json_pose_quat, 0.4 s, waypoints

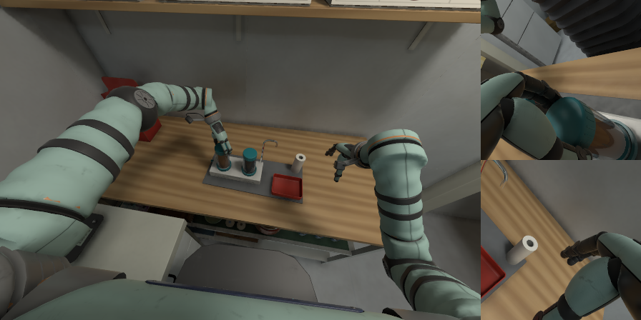R 414 -250 254, 0 0 -100, 100 0 0, 81, tips 13 -10 103, 18 89 104, 3 90 105. L 523 133 169, 0 0 -100, 69 73 0, 55, tips 13 -5 105, 17 -73 105, 4 -72 105. Base. Head 6 50. Camera 90 7 666, 61 7 -79, 10 -99 0
{"right": {"position": [0.414, -0.250, 0.254], "rotation": [0.001, -0.707, -0.707, 0.000], "gripper": 0.081, "thumb": [0.013, -0.010, 0.103], "index": [0.018, 0.089, 0.104], "middle": [0.003, 0.090, 0.105]}, "left": {"position": [0.523, 0.133, 0.169], "rotation": [0.001, 0.370, 0.929, 0.002], "gripper": 0.055, "thumb": [0.013, -0.005, 0.105], "index": [0.017, -0.073, 0.105], "middle": [0.004, -0.072, 0.105]}, "base": [0.000, 0.000, 0.000], "head": [0.104, 0.873]}

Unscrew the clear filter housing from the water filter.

{"left": {"position": [0.523, 0.134, 0.169], "rotation": [0.001, 0.152, 0.988, -0.001], "gripper": 0.036, "thumb": [0.015, -0.041, 0.097], "index": [0.017, -0.050, 0.102], "middle": [0.003, -0.061, 0.103]}}
